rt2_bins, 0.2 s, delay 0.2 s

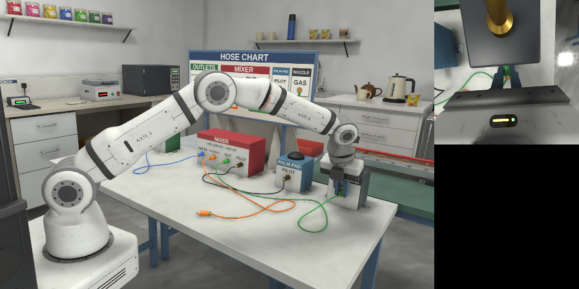R 591 -539 58, 35 -6 -94, -18 -98 0, 13. Base. Camera -392 -636 450, 85 46 -27, 49 -87 2

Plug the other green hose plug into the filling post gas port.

0 128 128 128 128 129 128 184 128 128 128
